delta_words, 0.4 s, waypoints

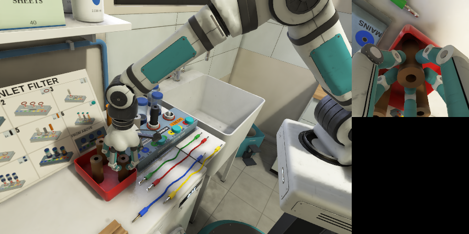R -98 507 455, 0 100 0, -84 0 -55, 32, tips 0 -24 146, 24 -7 147, 15 19 146, -14 19 147, -22 -7 146. Base. Camera 599, 8 57 82, 99 -14 0

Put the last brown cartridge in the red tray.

R right 1 down 1 tipaway 0 open 15t500493500i506497500m504506500r496507499l493498500
